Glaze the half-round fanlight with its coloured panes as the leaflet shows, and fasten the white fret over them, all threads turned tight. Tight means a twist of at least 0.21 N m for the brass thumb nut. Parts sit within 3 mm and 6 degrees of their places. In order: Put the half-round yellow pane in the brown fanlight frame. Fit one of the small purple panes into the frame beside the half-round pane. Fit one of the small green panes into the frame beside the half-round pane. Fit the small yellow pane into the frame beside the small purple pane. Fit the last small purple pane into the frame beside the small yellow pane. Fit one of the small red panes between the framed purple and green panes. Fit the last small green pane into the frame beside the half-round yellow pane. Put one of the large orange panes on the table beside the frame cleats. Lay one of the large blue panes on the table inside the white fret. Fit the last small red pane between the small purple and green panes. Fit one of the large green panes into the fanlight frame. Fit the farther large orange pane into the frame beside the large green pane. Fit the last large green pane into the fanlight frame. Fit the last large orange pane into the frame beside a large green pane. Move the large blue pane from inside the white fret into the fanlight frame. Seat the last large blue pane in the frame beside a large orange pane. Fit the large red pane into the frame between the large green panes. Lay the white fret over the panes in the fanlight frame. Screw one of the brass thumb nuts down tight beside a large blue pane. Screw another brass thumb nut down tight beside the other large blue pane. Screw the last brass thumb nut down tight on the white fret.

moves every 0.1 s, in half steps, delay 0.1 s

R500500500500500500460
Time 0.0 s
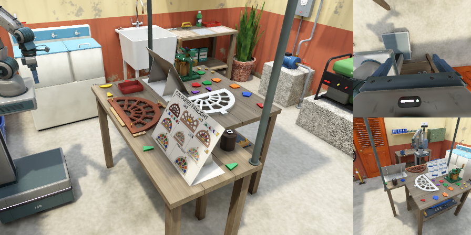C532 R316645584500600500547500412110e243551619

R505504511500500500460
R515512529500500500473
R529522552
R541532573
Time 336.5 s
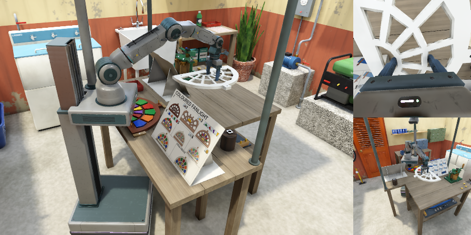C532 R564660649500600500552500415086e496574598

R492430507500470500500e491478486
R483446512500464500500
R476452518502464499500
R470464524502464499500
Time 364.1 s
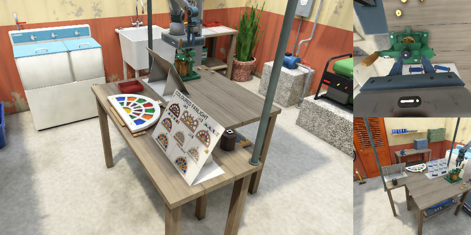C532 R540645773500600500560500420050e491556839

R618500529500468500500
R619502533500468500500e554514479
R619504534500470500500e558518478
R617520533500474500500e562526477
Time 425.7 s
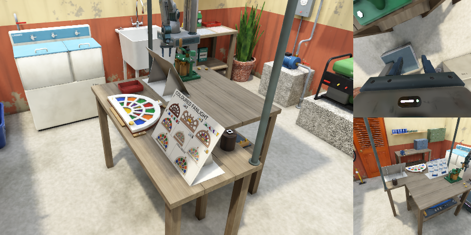C532 R490691827500600499406500467050e477551860

R604504526500450500500
R603504523500450500500
R604502518502450499500
R604502512502448499500
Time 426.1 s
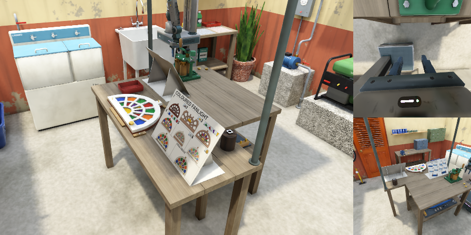C532 R511692832500600500423500436050e491551858

R603502502500448500500
R601502496500448500500
R602502485500448500500
R597502476500448500500
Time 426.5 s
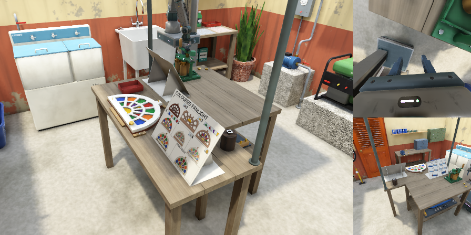C532 R532692832500600500452500413050e500554854

R595500462500450500500
R592500451500452500500
R589500441500452500500
R587502436500454500500
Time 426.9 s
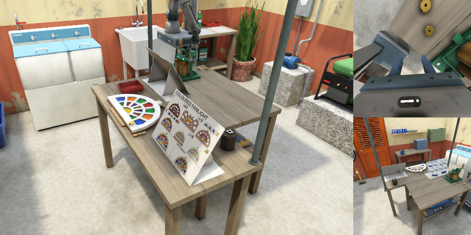C532 R548692824500600500480500402050e503560849

R586504434500458500500
R582510435500462500500e524570461
R572520442500468500500
R559532453500474500500
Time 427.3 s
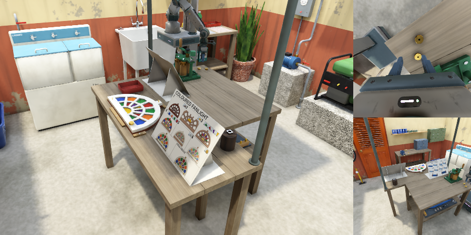C532 R566694811500600500510500400050e508573841

R541542469499484498500
R524544484498490499500
R508530493
hold
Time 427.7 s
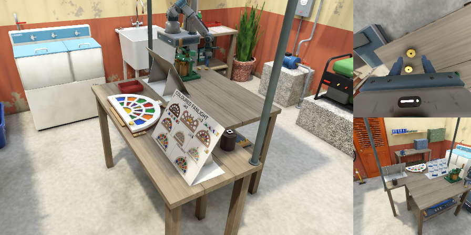C532 R573703805500600500521500402050e514586836

hold
hold
R501512504
R504526505
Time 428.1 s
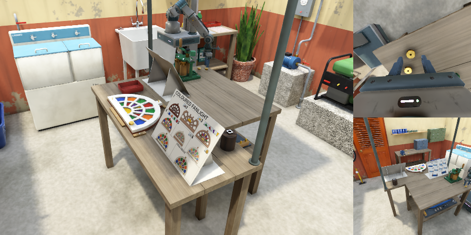C532 R574703805500600500521500402050e514586836

R504536507
R501534504
R501526502
R500518500500500500500
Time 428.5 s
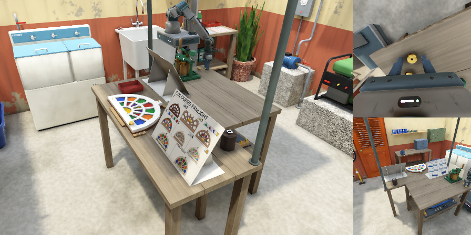C532 R574710806500600500521500402050e516591835

hold
hold
hold
R501500502500500500466
hold
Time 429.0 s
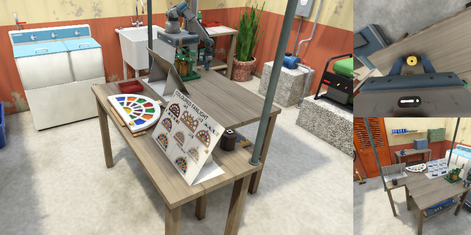C532 R574711806500600500521500402050e517591835

R500500500
hold
hold
hold
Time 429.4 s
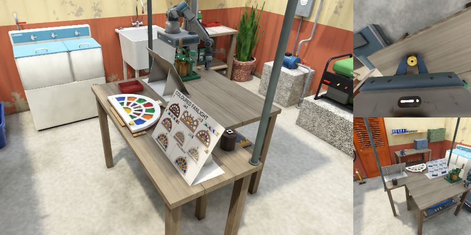C532 R574711806500600500521500402025e517592835

R499476502
R495452506
R480426517500502500500
R459420536
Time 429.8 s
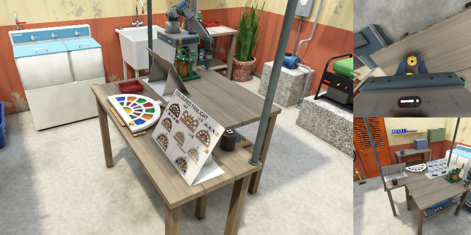C532 R573705806500600500521500402025e514585837

R432432557500504500500
R410454574500506500500
R397476580502508499500
R389488576502508501500e442436537
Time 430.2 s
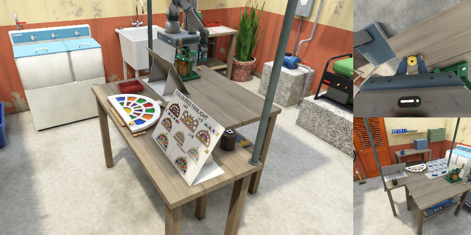C532 R559693818500600499517499402025e504566845

R381490564502508501500e438444536
R375486551500508500500e435448539
R369480538500508500500e428452543
R368476528501508502500e420456547
